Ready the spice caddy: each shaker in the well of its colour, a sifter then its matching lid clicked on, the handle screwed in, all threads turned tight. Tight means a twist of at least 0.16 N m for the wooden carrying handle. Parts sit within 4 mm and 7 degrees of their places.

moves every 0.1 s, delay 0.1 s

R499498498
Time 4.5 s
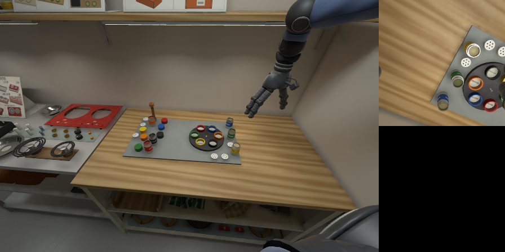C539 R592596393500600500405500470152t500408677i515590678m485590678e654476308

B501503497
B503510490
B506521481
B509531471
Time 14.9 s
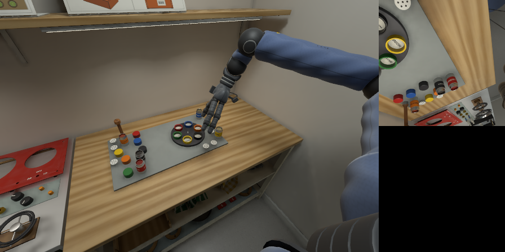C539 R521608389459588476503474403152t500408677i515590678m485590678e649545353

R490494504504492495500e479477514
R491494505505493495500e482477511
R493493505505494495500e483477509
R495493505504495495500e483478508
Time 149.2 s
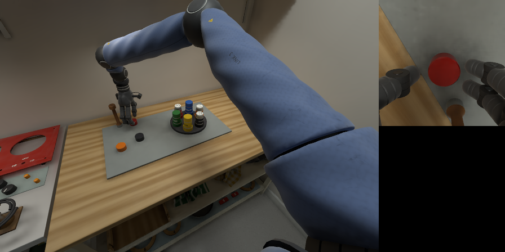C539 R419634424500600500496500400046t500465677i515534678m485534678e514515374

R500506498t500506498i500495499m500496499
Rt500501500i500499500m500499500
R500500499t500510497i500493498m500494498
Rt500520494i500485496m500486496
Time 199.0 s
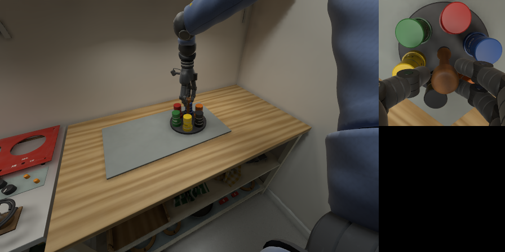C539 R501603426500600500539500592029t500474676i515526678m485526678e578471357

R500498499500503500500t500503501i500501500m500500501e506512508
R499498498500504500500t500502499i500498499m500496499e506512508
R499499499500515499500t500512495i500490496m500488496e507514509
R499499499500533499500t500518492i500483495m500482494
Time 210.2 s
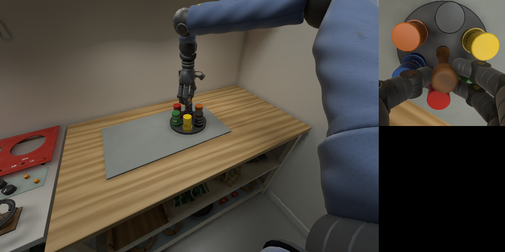C539 R502604427500600500437500422022t500478675i515523678m485523678e594502372

R500497498500549500500e501510504
R500497498500550500500
R499497498500549500500e498497499
R499497498500547500500e496495499
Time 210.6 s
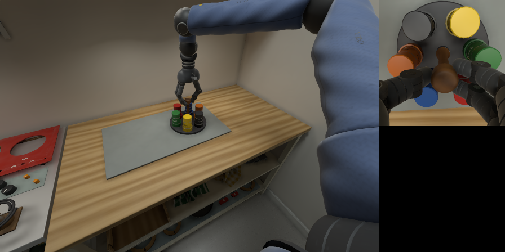C539 R502604426500600500400499491022t500478675i515522678m485523678e595504372

R499497498500546499500
R499497499500546500500e501508503
R499497499500546500500e500504502
R499497498500546500500e499501501
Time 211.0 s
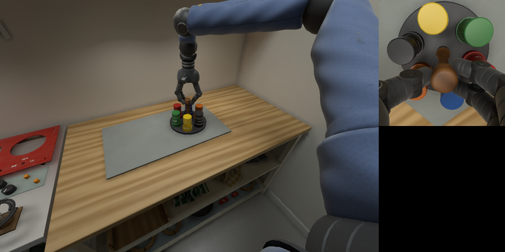C539 R502604426500600500412500547022t500478675i515522677m485522678e596504373

R499497499500546500500
R498497499500545500500e497497499
R499498499500546500500e496493498
R498497499500545500500
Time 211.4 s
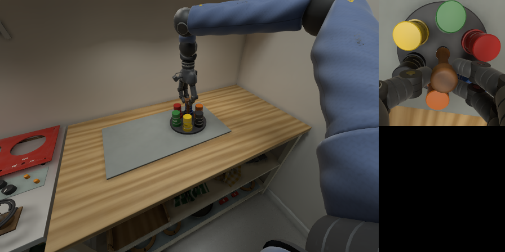C539 R501603426500600500459500591022t500477676i515522677m485522678e595503372

R499497499500533500500
R500498499500515500500
hold
hold
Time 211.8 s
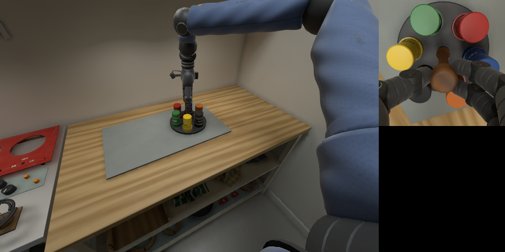C539 R501604426500600500497500600022t500477676i515522677m485522678e596504373

R499497499500498500500t500520491i500484494m500484494e496495499
R500497499500497500500t500509497i500493498m500493498e495491498
R500497499500497500500t500499500i500501500m500501500e497493498
R500498499500497500500t500499500i500502500m500502500
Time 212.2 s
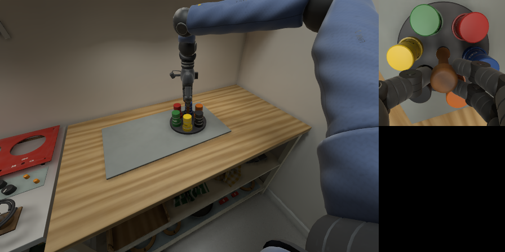C539 R501604426500600500495500600023t500477676i515522678m485522678e595502372

R500498499500496500500t500498500i500503500m500503500
R500498499500492500500t500497500i500504500m500504500
R500498499500476500500t500494500i500506500m500506500
R500499499500459500500t500494500e497494498
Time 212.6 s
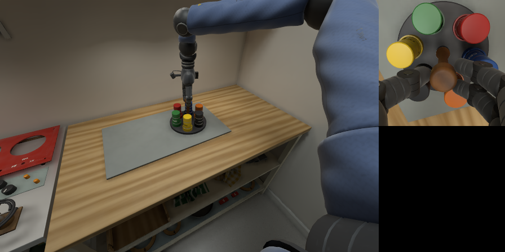C539 R502603426500600500485500599030t500473676i515526678m485526678e594501371

R500499499501451500500t500496500
R500498499501449500500e496491497
R500498499500449500500
R500498499500448500500e494489496
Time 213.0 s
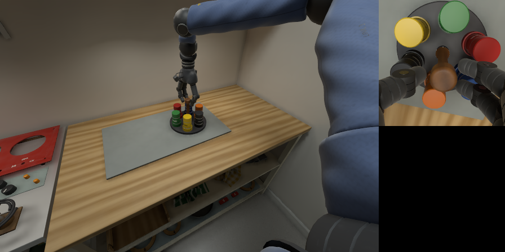C539 R502603426500600500425500566039t500468676i515530678m485530678e593496370

R500499499500449500500
R499498500501450500500e494489496
R499498500501449500500
R499499499500449500500e492489496
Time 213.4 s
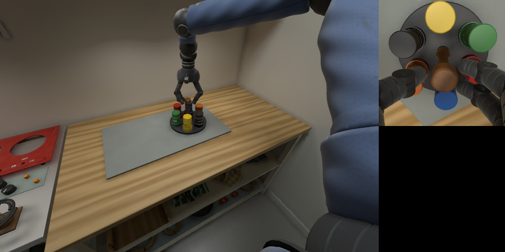C539 R502603427500600500400500499039t500468676i515530678m485530678e591491368

R499499500500449500500
R498498500500449500500e491488496
R499499499500449500500
R498498499501449501500e491488495
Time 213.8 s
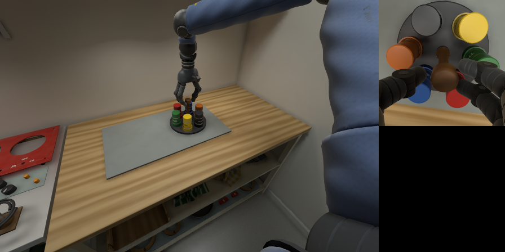C539 R502604427500600500427500431039t500468676i515530678m485530678e587486365

R498499499501450501500
R498498499500449500500e489487494
R498498499500448500500
R497498498500447500500e487486493
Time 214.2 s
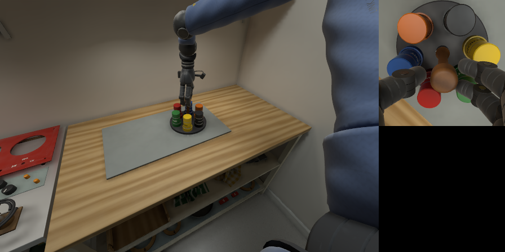C539 R501604427500600500493500400039t500468676i515530678m485530678e583479362

R498498498501447501500
R498498498501447501500e487486492
R499498498500447501500
R499498497500447500500
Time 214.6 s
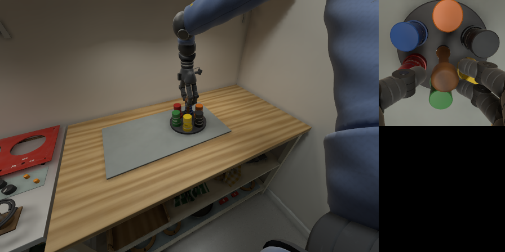C539 R501603427500600500564500423039t500468676i515530678m485530678e578472358

R499499497501448500500
R499499497501454501500e495497499
R499498498500472501500
R500498499500490500500
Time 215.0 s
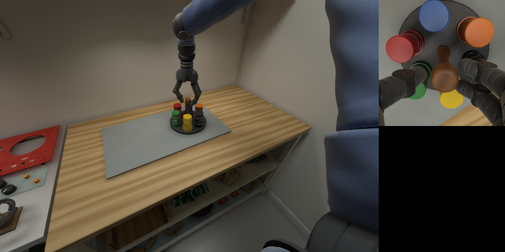C539 R501603427500600500598500482039t500468676i515530678m485530678e576469356

hold
hold
R499498499500501500500t500504500i500495500m500496500e505509506
R500499499500502500500t500508500i500493500m500493500e508512508
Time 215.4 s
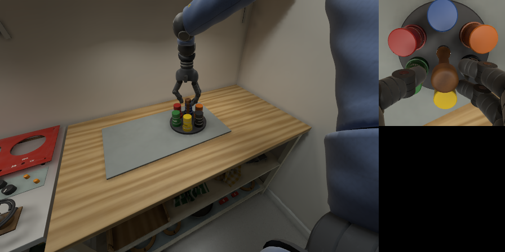C539 R501603427500600500599500486039t500468676i515530678m485530678e576470357

R500499499500503500500t500505499i500496499m500496499e508513509
R499499499500503500500t500501500i500498500m500498500e506511508
R499498499500504500500t500503500m500496500e506511508
R499498499500507500500t500503501i500501501m500497501e509516510
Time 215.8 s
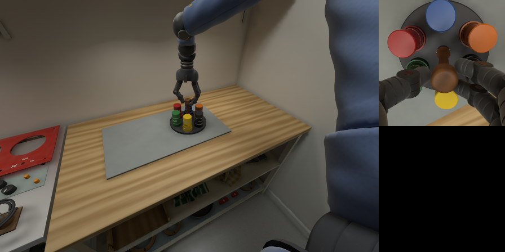C539 R501604427500600500598500481029t500474676i515525678m485525678e579474359

R499499499500524500500m500501500e516527516
R500499500500542499500t500501500i500499500m500498500
R501499501500552499500t500509496i500490497m500490497
R500498500500552499500t500519492i500484494m500483494
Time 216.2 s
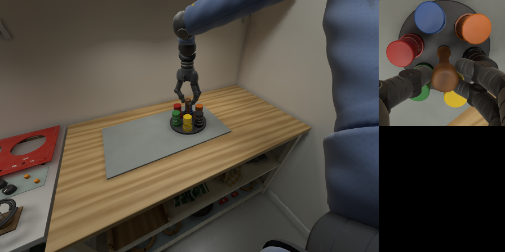C539 R501604427500600500582500443027t500476677i515526678m485525678e585482364

R500498499500551500500t500523490i500482494m500479493
R500498499500552500500
R500498499500552500500t500522490i500483494m500480493e505515507
R500498499500552499500
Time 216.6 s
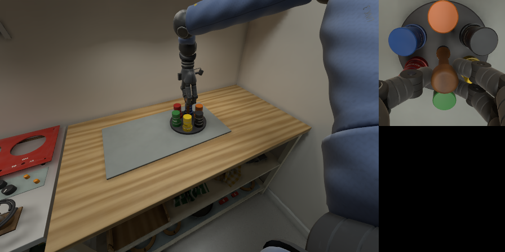C539 R501604427499600500512500401022t500478675i515522677m485523678e589489367

R500498499500551499500
R500498499500551500500e505515507
R500497499500551500500
R500497498500551500500
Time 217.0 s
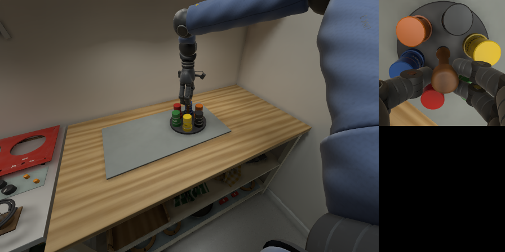C539 R502604427500600500443500418022t500478675i515522677m485523678e592495369

R499497499500551499500e502512505
R499497499500542499500e497499500
R499497499500532500500e495493498
R499497499500526500500
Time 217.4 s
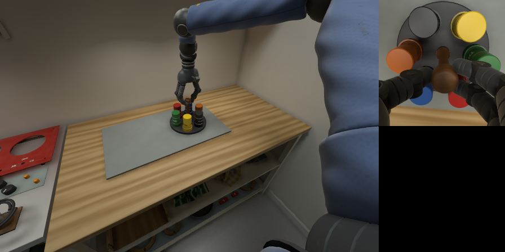C539 R502604427500600500406500466022t500478675i515522677m485523678e593495369

R499497499500525500500e499503502
R499497499500524500500e496495499
R499497499500524500500e495492498
R499497499500525499500
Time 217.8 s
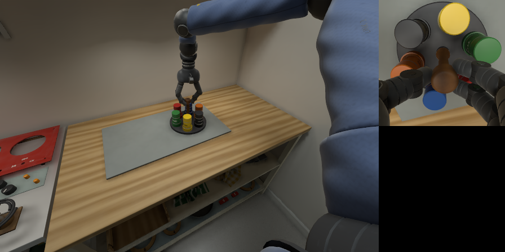C539 R502604426500600500400500496022t500478675i515522677m485523678e592494369

R499497499500525500500
R499497500500524500500
R499497500500524500500e500505502
R499497499500524499500e497500501
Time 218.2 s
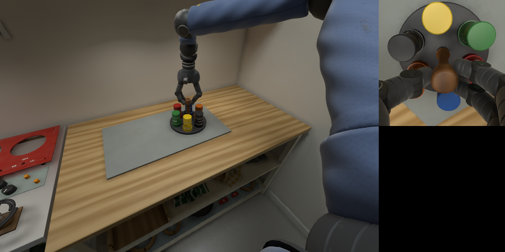C539 R502604426500600499407500536022t500478675i515522677m485523678e593496370

R499497499501525499500e497498500
R499497500501525500500
R499497500500525500500e500504502
R499497499500524500500e495496499
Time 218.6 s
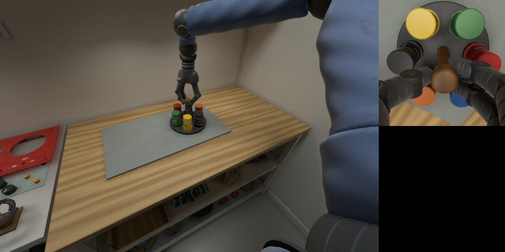C539 R502604426500600500425500566022t500478675i515522677m485523678e593496370

R499497499500524500500e494491497
R499497499500519500500
R499498498500493500500e501506503
hold
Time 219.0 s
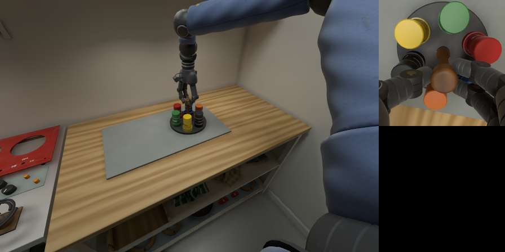C539 R502604426500600500442500582021t500478675i515522677m485523678e593494369

hold
hold
hold
R499497499t500512495i500491497m500489496
Rt500501500i500499500m500499500
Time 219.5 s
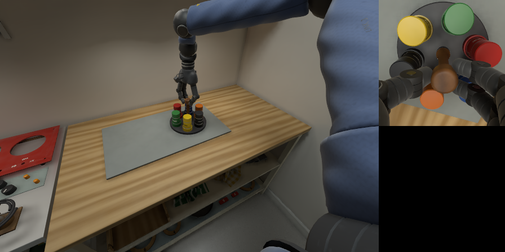C539 R502604426500600500433500574022t500478675i515522677m485522678e593495369

R499496499500499499500t500499500i500501500m500501500
Rt500498500i500503500m500503500
R499496498t500497500i500504500m500504500
R499497497t500493500i500507500m500508500
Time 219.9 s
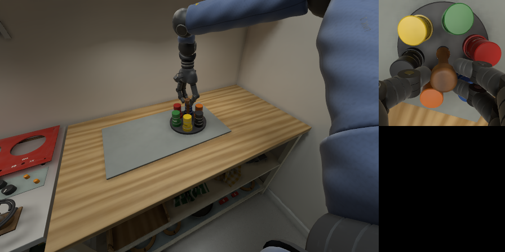C539 R502603426501600500432500574029t500474676i515526678m485526678e592494369

R493497492t500484500i500515500m500516500
R486498486t500481500i500518500m500518500
R476499476i500515500
R471499468t500492500e488499503
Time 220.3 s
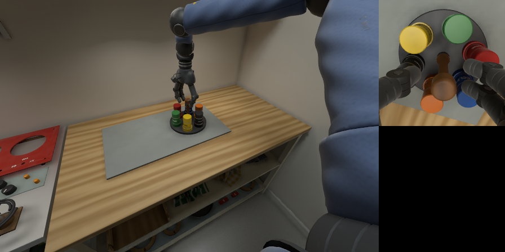C539 R495603419501600500432500574065t500455676i515543678m485544678e590494369

R475498458e494497500
R484497452e500489494
R493498448e506483489
R499498449e510487490
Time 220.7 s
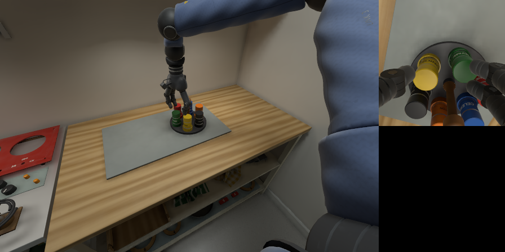C539 R489603402501600501432500574069t500454676i515545678m485545678e588488367

R501498454e512495494
R501499462e511500497
R500499472e508500498
R500499480
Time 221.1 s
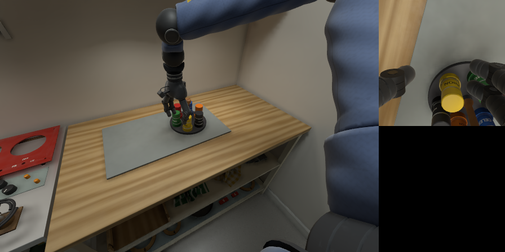C539 R490603386501600501432500574069t500454676i515545678m485545678e592486365

R499499489
R499499495
hold
hold
hold
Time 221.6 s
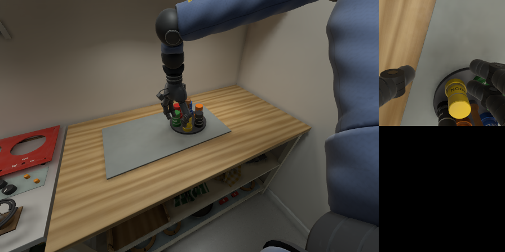C539 R490603384501600500432500574069t500454676i515545678m485545678e592486365

hold
hold
hold
R500499498
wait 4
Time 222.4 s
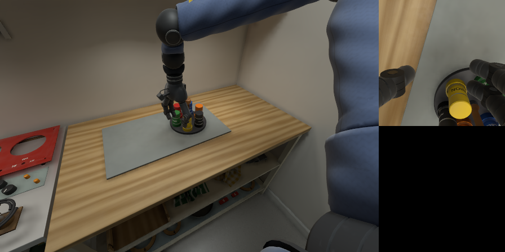C539 R490603384501600500432500574069t500454676i515545678m485545678e592486365

R499499499
hold
hold
hold
